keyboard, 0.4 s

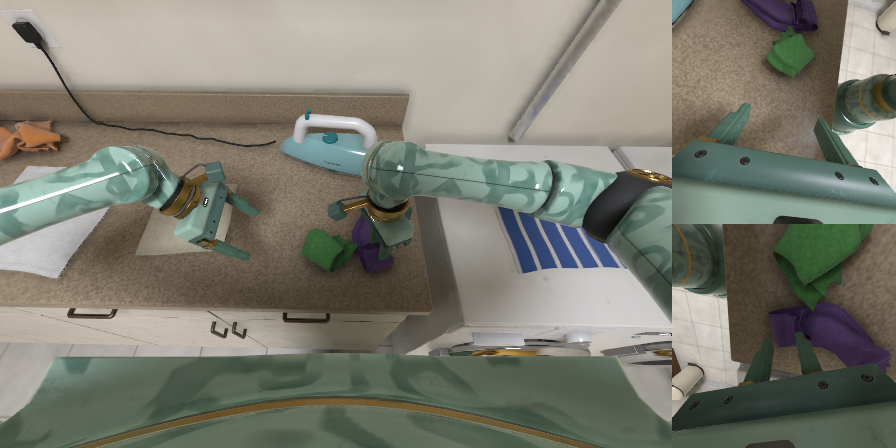R 89 491 252, 3 100 -8, -37 9 92, 32. L -177 462 268, 57 82 0, -1 1 -100, 89. Base. Head 0 58. Camera 1459, 0 85 53, 100 0 0

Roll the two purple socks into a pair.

R> d5 r2 s15 i9 j4 z4
